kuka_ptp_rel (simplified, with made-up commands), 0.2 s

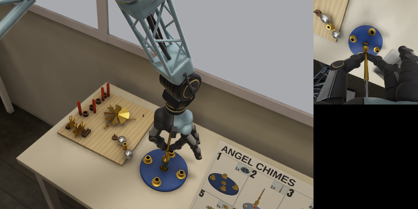R joints 40 50 -3 100 4 29 41, 566 -454 149, 0 -1 -100, 7 -100 1, 3, tips 0 -14 175, 30 99 175, 0 13 178, -30 99 175. Torso joints 638. Camera 24 -406 852, 72 1 -70, 10 -99 9

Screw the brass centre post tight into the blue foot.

PTP_REL {A1 0.97, A2 -0.07, A3 1.35, A4 -0.24, A5 -2.32, A6 0.61, A7 -4.56}
SET_middle({middle_x 0.0, middle_y 2.3, middle_z 0.2})
